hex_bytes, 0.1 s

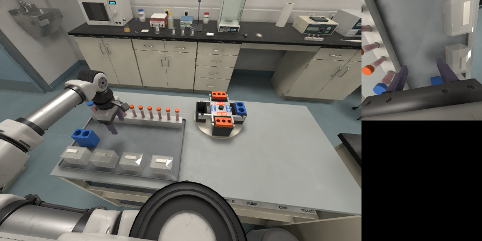R -277 480 377, 0 100 -1, -10 -1 -100, 68. Base. Head 6 50. Camera 610, 0 77 64, 100 0 0

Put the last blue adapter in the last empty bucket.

6DC83D81280D7F9810621800800800800800
